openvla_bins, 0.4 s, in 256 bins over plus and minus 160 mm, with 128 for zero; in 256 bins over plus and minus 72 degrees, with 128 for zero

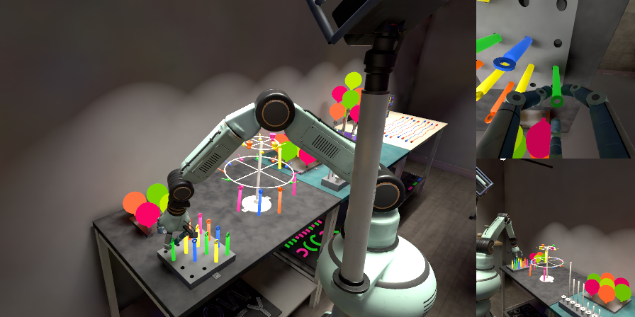R -226 282 1031, -22 81 54, -93 -1 -38, 45, tips 0 -14 147, 16 9 147, -51 30 147. Base. Camera 1579, 4 -91 -42

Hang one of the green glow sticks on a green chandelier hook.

128 128 128 128 128 128 73 128 129 127 125 126 127 128 128 128 128 128 128
